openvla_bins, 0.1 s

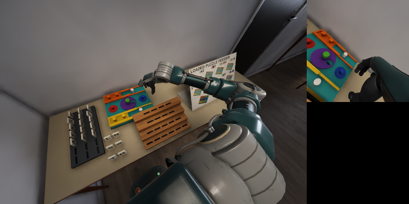R -22 -79 667, 0 57 82, -53 -70 48, 50, tips 15 14 124, 24 79 125, 6 80 125, -10 40 66, -21 39 59. Base. Head -34 54. Camera 695, 0 -58 -82

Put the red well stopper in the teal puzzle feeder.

done
